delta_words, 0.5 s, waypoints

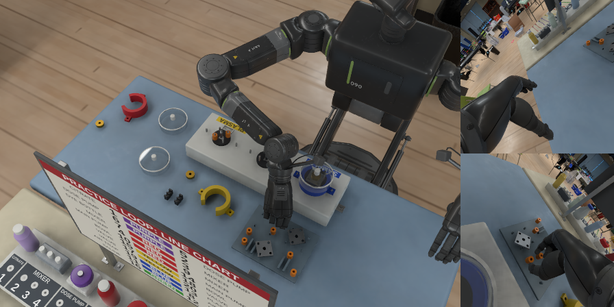R 147 1155 607, 0 100 0, -3 0 -100, 13, tips 15 27 125, 15 66 125, 7 43 74, -10 40 66, -21 39 60. L 517 1020 493, 0 100 0, 53 0 85, 96, tips 15 12 123, 21 -106 124, 4 -106 125, -13 -107 122, -28 -104 102. Base. Camera 1200, 0 81 59, 100 0 0

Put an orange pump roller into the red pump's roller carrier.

R right 1 down 20 near 1 tipaway 0 close 1t500500500i500500500m500500500r500500499l500500500 L right 0 B500500500
